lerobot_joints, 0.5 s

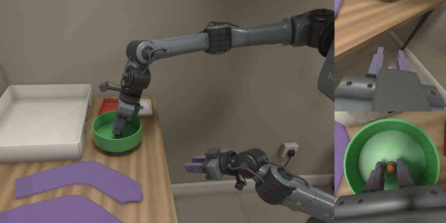R joints 78 20 -74 44 -71 -26 -68, 722 -226 63, 34 -4 -94, -11 -99 0, 30. L joints 4 6 -26 108 -34 -48 20, 490 -53 26, 56 -61 -56, -73 -68 0, 30. Torso joints 308. Base. Camera 716 547 649, -18 -81 -56, -98 18 5
{"right_j1.pos": 77.6, "right_j2.pos": 19.7, "right_j3.pos": -73.8, "right_j4.pos": 44.5, "right_j5.pos": -70.5, "right_j6.pos": -25.5, "right_j7.pos": -67.6, "right_grip.pos": 31, "left_j1.pos": 3.6, "left_j2.pos": 6.0, "left_j3.pos": -25.8, "left_j4.pos": 108.3, "left_j5.pos": -33.7, "left_j6.pos": -47.8, "left_j7.pos": 20.0, "left_grip.pos": 32, "t1.pos": 308.2, "forward.pos": 0.0, "left.pos": 0.0, "turn_left.pos": 0.0}

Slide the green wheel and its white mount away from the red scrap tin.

{"right_j1.pos": 77.7, "right_j2.pos": 19.4, "right_j3.pos": -73.9, "right_j4.pos": 43.9, "right_j5.pos": -70.4, "right_j6.pos": -25.4, "right_j7.pos": -67.8, "right_grip.pos": 0, "left_j1.pos": 3.7, "left_j2.pos": 5.9, "left_j3.pos": -25.8, "left_j4.pos": 108.3, "left_j5.pos": -33.8, "left_j6.pos": -47.8, "left_j7.pos": 20.0, "left_grip.pos": 32, "t1.pos": 308.3, "forward.pos": 0.0, "left.pos": 0.2, "turn_left.pos": 0.0}
